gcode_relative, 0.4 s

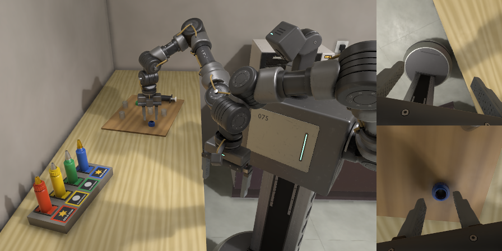R 35 -677 58, 0 0 -100, -71 71 0, 45. L 384 -45 213, 0 0 -100, 0 -100 0, 110. Base. Camera 938 256 742, -69 -53 -49, -62 79 1

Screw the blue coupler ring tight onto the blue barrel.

T1 G91 G1 X-4.1 Y0.9 Z-18.2 A0.0 B0.0 C-0.5 S45.3
